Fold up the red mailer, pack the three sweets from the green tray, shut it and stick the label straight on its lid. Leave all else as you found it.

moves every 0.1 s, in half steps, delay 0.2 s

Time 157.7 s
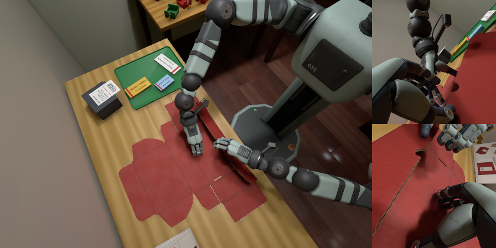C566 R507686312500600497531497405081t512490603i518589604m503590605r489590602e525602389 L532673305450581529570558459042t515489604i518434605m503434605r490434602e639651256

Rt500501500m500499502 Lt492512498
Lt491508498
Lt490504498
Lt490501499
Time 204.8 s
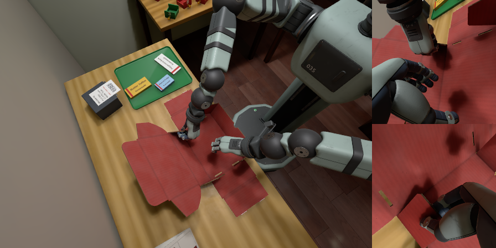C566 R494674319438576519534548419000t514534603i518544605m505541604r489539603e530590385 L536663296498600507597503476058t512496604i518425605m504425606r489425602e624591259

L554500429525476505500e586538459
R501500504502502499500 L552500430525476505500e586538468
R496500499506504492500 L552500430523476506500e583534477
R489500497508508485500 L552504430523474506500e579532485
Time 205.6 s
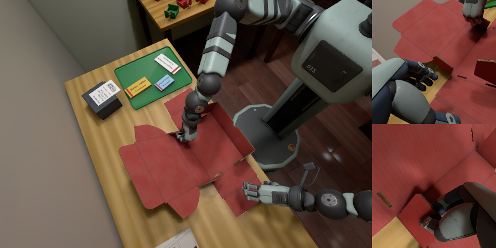C566 R492674318448581528535549420000t515534603i518544605m506541604r489539603e532593377 L557664266482590538598513516060t512497604i518425605m504424606r489424602e660606247

R485502498511504480500 L537534451524476497500
R485504500511504480500i498478487r501495497 L537538456524478497500
R485506498511502480500 L534546460522478497500
R489502497509500481500 L528552469518482497500
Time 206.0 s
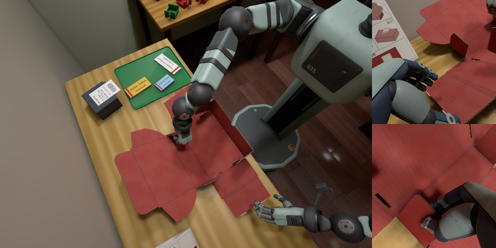C566 R489674317463585536539550423000t514533603i518543605m506541604r490539602e536600366 L565670254475582551593506536060t512497604i518425605m504424606r489424602e669611247

R496500499e523560464 L516548485510490499500
R501498502501500498500e508528485 L502536499
L500520506
hold
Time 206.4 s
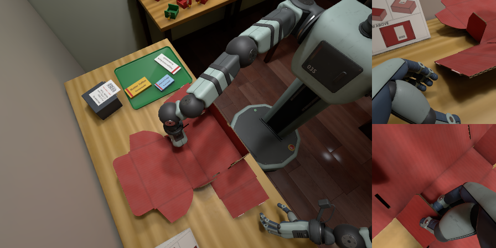C566 R488675315472587541544549425000t514533603i518543605m506541603r489539602e541611357 L570681248470577557589500546060t512497604i518425605m504424606r489424602e670615247

hold
L501498502
hold
Rt500530483m499489494r501495497
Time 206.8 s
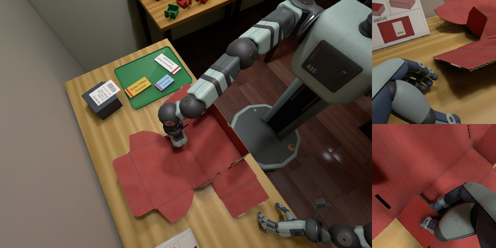C566 R488675316472587541544550425000t514533603i518543605m506541603r489538602e541611357 L570683249470577557589500546060t512497604i518425605m504424606r489424602e670616247

R504498507
R505498509 L500496506
Rm501490494r502497498
R502498506 L501496504
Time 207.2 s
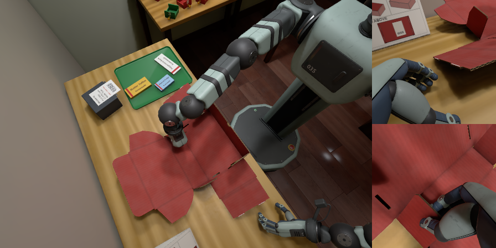C566 R488675316472587541544550425000t513533603i517543605m503541604r489538602e541610358 L570683249470577557589500546060t512497604i518425605m504424606r489424602e669616247

hold
Rm501491494r501495497 L501498504
L503498510500498500500
L511500524500494500500
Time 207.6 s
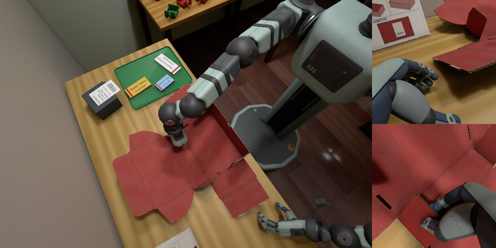C566 R488675316472587541544549425000t513533603i517543605m503541604r490539602e541610358 L570682249470577557589500546060t512497604i518425605m504424606r489424602e670616247

L514502540500492500500
L504500547500494500500
L490498545500496500500
R500500500 L483498534
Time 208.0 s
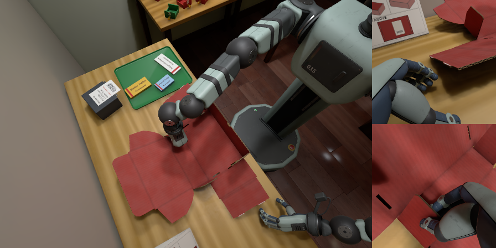C566 R488675316472587541544550425000t513533603i517543605m504541603r489538601e541610358 L571683255468577556587500549060t512497604i518425605m504424606r489424602e673616248

R500500494497500505500 L479496519498502501500
R505502488493502517500 L479492498499504502500
R512500484490502528500 L480492483499504502500
R515494481489502533500 L482492474497504503500
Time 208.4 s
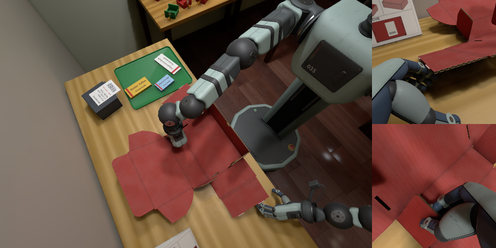C566 R487675315470586540542550424000t513533603i517543605m504541603r489538601e541609358 L568682260468577555587501550060t512497604i518425605m504424606r489424602e669616247

R515492475486500536500 L480492468497504503500
R512496471486500536500 L483494465i500499500
R512498471485500534500 L488498466
R513500475483500532500 L491498469e480508498
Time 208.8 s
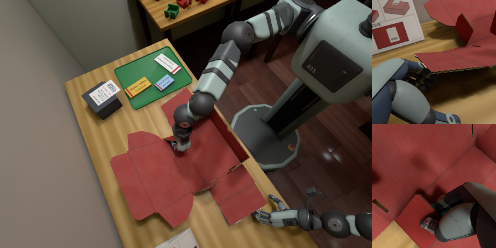C566 R489674309449579533529552420000t514533603i517543605m504541603r489538601e535601367 L563681253467577555588503548060t512497604i518425605m504424606r489424602e665615246

R516502483482500530500m500490494 L493498475
R519504492480502531500 L493498485
R521508502477504528500 L496498493i501500501
R524510510472506517500
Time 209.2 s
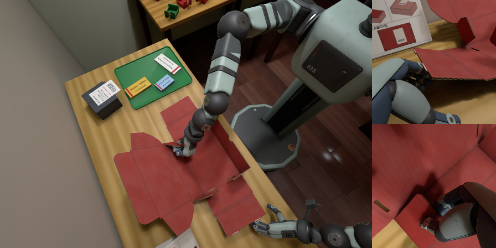C566 R491675304431568525516548414000t514533603i517543605m504541603r489538601e533598372 L561681247467577555588503547060t512497604i517424605m504424606r489424602e663616246

R525514515470508503500
R524516516472508490500
R519518513475508478500r501498499
R511520509479506473500
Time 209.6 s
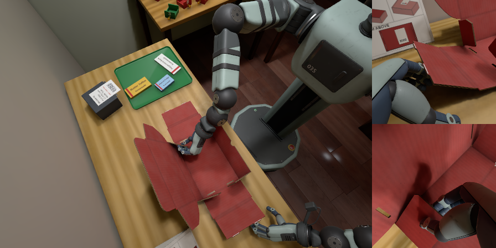C566 R495676305426565515507530405000t513533603i517543605m504540603r490537600e529599380 L561681246467577555588503547060t512497604i518424606m504424606r489424602e662616246

R507522508486502475500 Li500500499
R504518507493500483500t501531482i498477486r500500501
hold
L498498501
